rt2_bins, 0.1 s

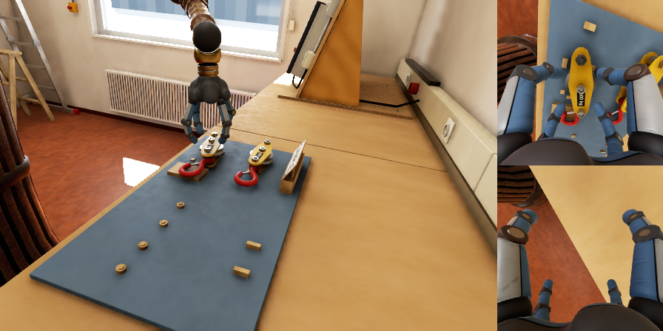R 353 -670 1252, 1 -1 -100, 17 -99 1, 195, tips 0 -110 179, 109 0 179, 0 109 179, -109 0 179. L 549 267 1049, 7 -3 -100, 63 77 2, 97, tips 0 56 179, 56 0 179, 0 -61 179, -55 0 179. Base. Camera 771 -603 1416, -9 88 -47, 99 15 8

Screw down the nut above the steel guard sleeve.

0 128 128 128 128 128 128 0 128 128 128 128 128 128 128 128 128 128 128 128 128 128 128 128 128 128 134 128 128 128 128 128 128 128 130 128 128 128 128 128 128 128
